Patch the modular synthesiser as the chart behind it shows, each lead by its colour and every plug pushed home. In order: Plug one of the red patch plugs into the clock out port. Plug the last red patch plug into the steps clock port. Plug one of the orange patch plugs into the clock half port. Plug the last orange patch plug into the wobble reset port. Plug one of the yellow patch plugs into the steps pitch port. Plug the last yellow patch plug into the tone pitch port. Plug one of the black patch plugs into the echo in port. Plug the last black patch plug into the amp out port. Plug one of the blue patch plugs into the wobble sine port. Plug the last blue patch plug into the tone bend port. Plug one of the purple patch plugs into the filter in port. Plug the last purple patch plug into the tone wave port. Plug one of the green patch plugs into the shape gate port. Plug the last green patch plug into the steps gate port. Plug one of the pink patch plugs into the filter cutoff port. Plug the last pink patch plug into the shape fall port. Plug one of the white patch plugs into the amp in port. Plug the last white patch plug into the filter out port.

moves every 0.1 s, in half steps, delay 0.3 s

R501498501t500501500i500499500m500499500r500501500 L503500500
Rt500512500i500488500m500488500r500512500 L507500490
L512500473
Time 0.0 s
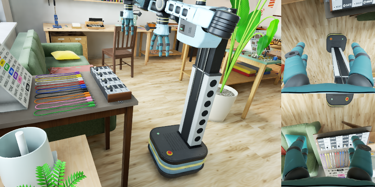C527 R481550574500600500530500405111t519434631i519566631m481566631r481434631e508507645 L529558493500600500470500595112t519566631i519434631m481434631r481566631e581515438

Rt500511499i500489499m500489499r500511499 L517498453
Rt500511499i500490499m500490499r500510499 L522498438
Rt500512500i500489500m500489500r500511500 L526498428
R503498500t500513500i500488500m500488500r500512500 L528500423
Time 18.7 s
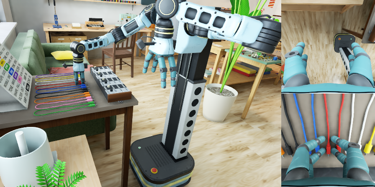C527 R411626523498600498459501591013t519486631i519515631m481515631r481485631e467559577 L520558400500600500456500590112t519566631i519434631m481434631r481566631e595517396

hold
hold
hold
hold
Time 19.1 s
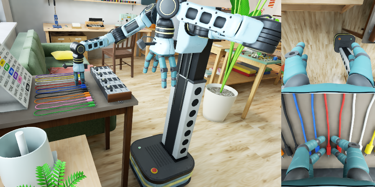C527 R411627523498600499459500591013t519486631i519515631m481515631r481485631e467559576 L520558400500600500456500590112t519566631i519434631m481434631r481566631e595517396

hold
R503508503
R502516504t500504500i500495500m500495500r500505500
R503520503
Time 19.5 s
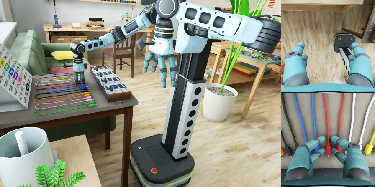C527 R411627523498600498459500591013t519486631i519515631m481515631r481485631e467559576 L520558400500600500456500590112t519566631i519434631m481434631r481566631e595517396

Rt500505500i500495500
Rt500505500i500495500m500495500r500505500
R502522504t500505500i500495500r500505500
Rt500505500i500495500r500505500
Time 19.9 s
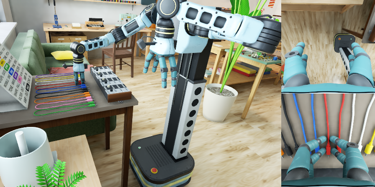C527 R411627523497600498459500591006t519489631i519511631m481514631r481486631e467559576 L521557400500600500456500590112t519566631i519434631m481434631r481566631e595517396

Rt500505500i500495500m500499500r500506500
Rt500506500i500494500
Rt500507499i500492499
Rt500506497i500491496m500493498r500507497
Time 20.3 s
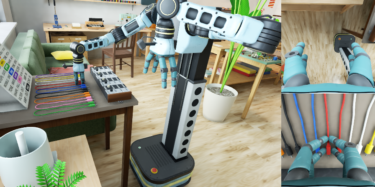C527 R411627523498600499459500591000t519493632i519508632m481515631r481487632e467559575 L521558400500600500456500590112t519566631i519434631m481434631r481566631e595517396

R500522506t500515492i500478489m500480492r500519491
R500510506t500522487i500468480m500470484r500529483
R502496504500500500500t500524485i500466477m500467481r500531480
R502474504i500466477r500530481
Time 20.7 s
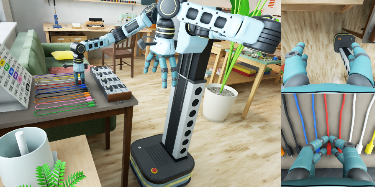C527 R411627522497600498460500591000t518494632i519508633m481514631r481490631e467559575 L521558400499600500456500590112t519566631i519434631m481434631r481566631e595517396

R503456503t500523486
R503456503
hold
hold
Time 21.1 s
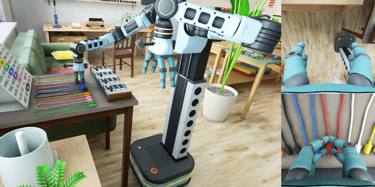C527 R411625523497600499459500591000t518496631i519506632m481513631r481491631e467559577 L520558400500600500456500590112t519566631i519434631m481434631r481566631e595517396

hold
R500500500
hold
hold
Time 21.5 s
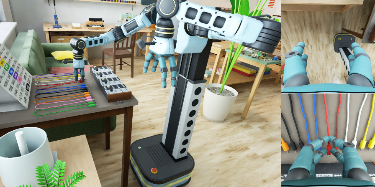C527 R411621523497600498460500591000t518496631i519506632m481513631r481491631e467558578 L520557400500600500456500590112t519566631i519434631m481434631r481566631e595517396

R504512501
R503526500501500499500
R503532500
R500528500t500521487i500467478m500469482
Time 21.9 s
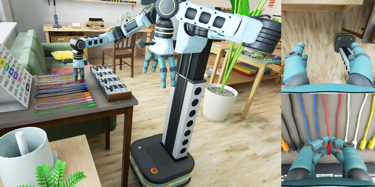C527 R411621523497600498460500591000t518496631i519506632m481513631r481491631e467558578 L520558400500600500456500590112t519566631i519434631m481434631r481566631e595517396

R501518501t500514492i500476485m500476488r500522488
Rt500499497i500495495m500491496r500506496
Rt500489500i500509499m500502500r500494500
Rt500488500i500511499m500504500r500493500
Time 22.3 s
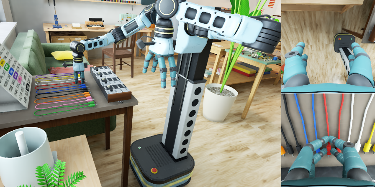C527 R411626523498600499459500591000t518496631i519506632m481513631r481491631e467559576 L520558400500600500456500590112t519566631i519434631m481434631r481566631e595517396

R500496503t500490501i500511501m500505500r500493500
Rt500496500i500506500m500503500r500496500
R501494501t500499500i500502500r500499500
R501492501
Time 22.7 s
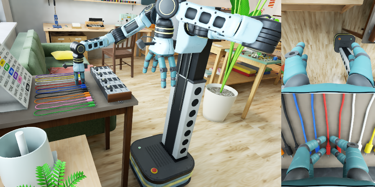C527 R411626523498600499459500591011t518486631i519513631m481515631r481485631e467559576 L520558400500600500456500590112t519566631i519434631m481434631r481566631e595517396

R501484501
R501478501
R501480501
hold
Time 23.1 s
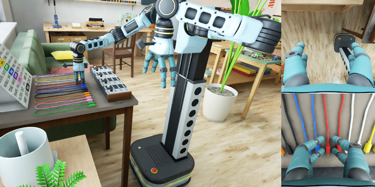C527 R411625523498600499460500591017t518483631i519517631m481517631r481483631e467559576 L520558400500600500456500590112t519566631i519434631m481434631r481566631e595517396

hold
hold
hold
R503506503500502500500t500502499i500497499m500497499r500503499
